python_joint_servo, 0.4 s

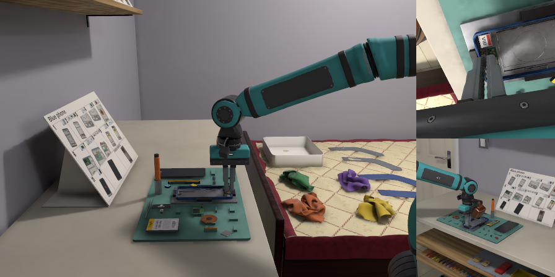R joints 17 -5 118 0 67 68, 560 -150 839, 0 0 -100, 100 10 0, 6. Base. Camera 538 821 1274, 8 -95 -29, -100 -8 -1
arm.servo_j([0.292, -0.082, 2.053, 0.003, 1.168, 1.182])
arm.gripper.move(0.006)
base.move(0.000, 0.000, 0.000)

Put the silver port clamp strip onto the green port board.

arm.servo_j([0.293, -0.080, 2.059, 0.003, 1.161, 1.173])
arm.gripper.move(0.010)
